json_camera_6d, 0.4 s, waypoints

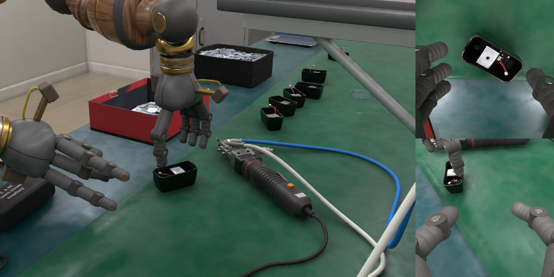R -166 37 746, 77 25 59, 49 36 -80, 55, tips 0 -37 145, 23 103 129, 0 36 146, -23 102 129. L -53 15 899, 0 91 42, -52 36 -77, 80, tips 0 54 146, 23 -45 147, 0 -43 147, -23 -45 147. Camera 447, 3 -92 -39
{"right": {"position": [-0.166, 0.037, 0.746], "rotation": [0.408, -0.900, -0.153, 0.489, 0.357, -0.796], "gripper": 0.055, "thumb": [0.000, -0.037, 0.145], "index": [0.023, 0.103, 0.129], "middle": [0.000, 0.036, 0.146], "ring": [-0.023, 0.102, 0.129]}, "left": {"position": [-0.053, 0.015, 0.899], "rotation": [0.852, 0.218, -0.476, -0.524, 0.360, -0.772], "gripper": 0.080, "thumb": [0.000, 0.054, 0.146], "index": [0.023, -0.045, 0.147], "middle": [0.000, -0.043, 0.147], "ring": [-0.023, -0.045, 0.147]}}

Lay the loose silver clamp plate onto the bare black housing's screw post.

{"right": {"position": [-0.166, 0.037, 0.746], "rotation": [0.406, -0.902, -0.149, 0.499, 0.355, -0.791], "gripper": 0.057, "thumb": [0.000, -0.038, 0.145], "index": [0.023, 0.103, 0.129], "middle": [0.000, 0.036, 0.146], "ring": [-0.023, 0.102, 0.129]}, "left": {"position": [-0.056, 0.014, 0.897], "rotation": [0.967, 0.117, -0.224, -0.253, 0.394, -0.884], "gripper": 0.058, "thumb": [0.000, 0.040, 0.145], "index": [0.023, -0.033, 0.147], "middle": [0.000, -0.033, 0.147], "ring": [-0.023, -0.034, 0.147]}}
